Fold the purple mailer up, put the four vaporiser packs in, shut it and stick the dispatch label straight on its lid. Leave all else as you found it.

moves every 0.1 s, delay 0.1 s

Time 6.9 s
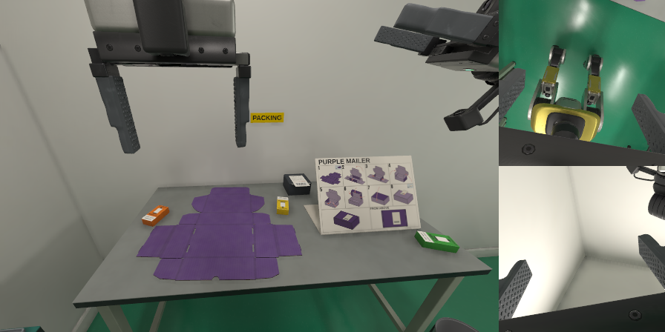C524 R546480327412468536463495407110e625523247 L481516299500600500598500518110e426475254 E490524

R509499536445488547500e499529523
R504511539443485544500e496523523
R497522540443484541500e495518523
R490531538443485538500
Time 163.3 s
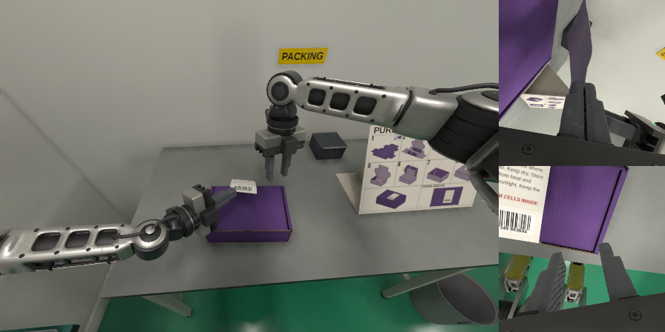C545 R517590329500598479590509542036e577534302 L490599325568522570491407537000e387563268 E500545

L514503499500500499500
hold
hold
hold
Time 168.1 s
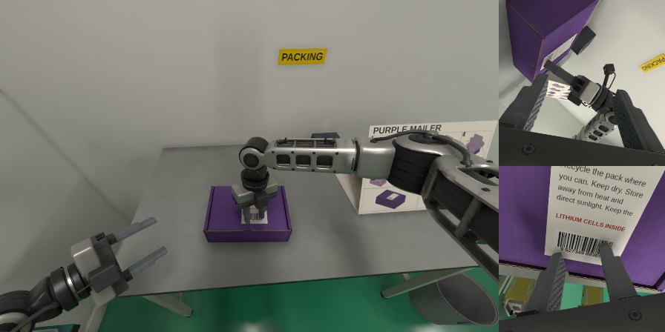C545 R502620315501598480590508542036e568550302 L449598294567526570481416551066e368531232 E500545

R511471503
R522462506500500500510
R528458508e525475498
R529456508499500500510e525475496
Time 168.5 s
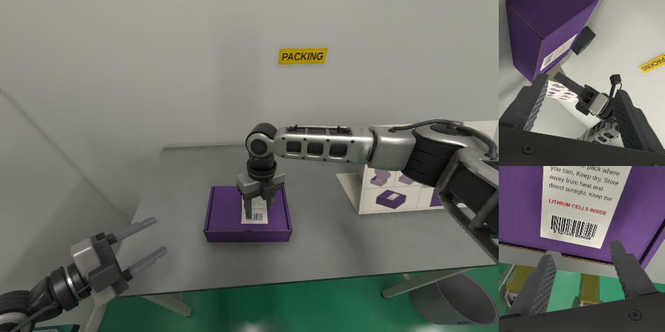C545 R507609316500598480590509542057e574545302 L449598293567526570481416551066e368531232 E500545

R527459506e524477494
R523466505
R513480503
hold
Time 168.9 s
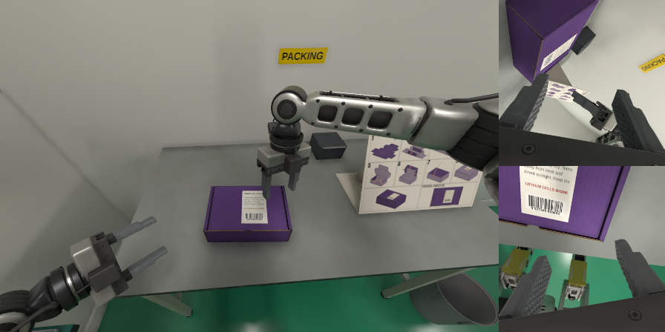C545 R519591319500598479590509542067e584535299 L449597293567526570481416551066e368531232 E500545

hold
R500501501
hold
hold
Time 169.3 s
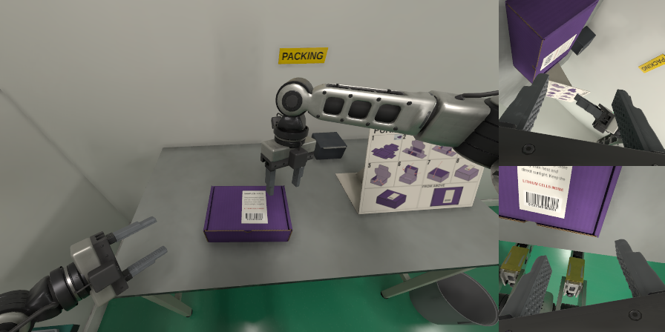C545 R520590319500598479590509542067e585534299 L449597293567526570481416551066e368531232 E500545

hold
hold
hold
hold
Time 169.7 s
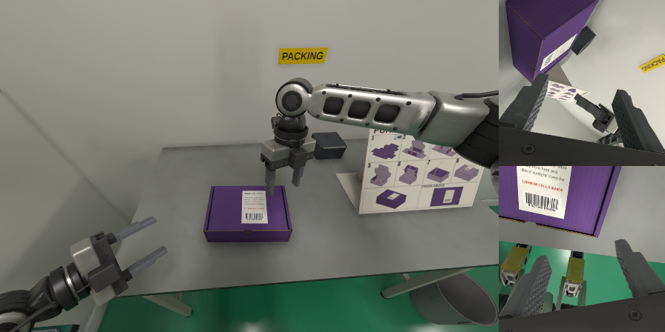C545 R520590319500598479590509542067e585534299 L449597293567527570481416551066e368531232 E500545

hold
hold
hold
hold
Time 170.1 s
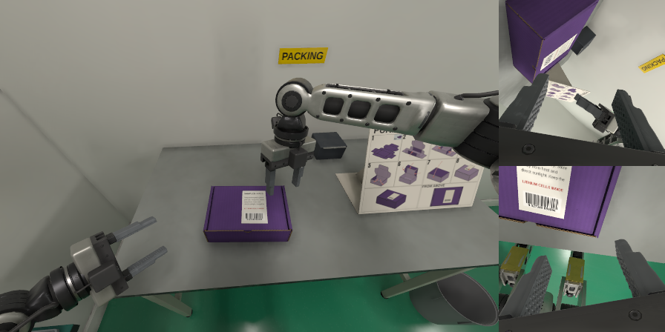C545 R520590319500598479590509542067e585534299 L449597293567527570481416551066e368531232 E500545

done
